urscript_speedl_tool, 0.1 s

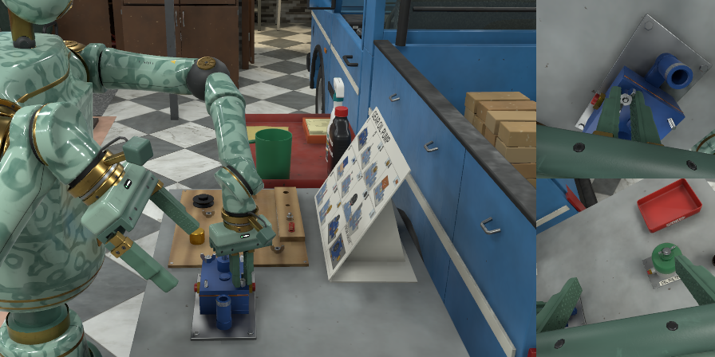R -110 418 718, 68 73 0, -12 12 -99, 110. L -44 690 1082, 2 100 0, -92 2 -39, 13. Base. Camera 763, 0 40 92, 100 -1 0

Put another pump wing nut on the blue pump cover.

speedl(in_tool([0.000, 0.000, 0.000, 0.00, 0.00, 0.00]), a=5) # right
rq_move(0) # right
speedl(in_tool([-0.001, 0.000, 0.000, 0.04, 0.05, 2.09]), a=5) # left
rq_move(255) # left
set_base([0.000, 0.000, 0.00])
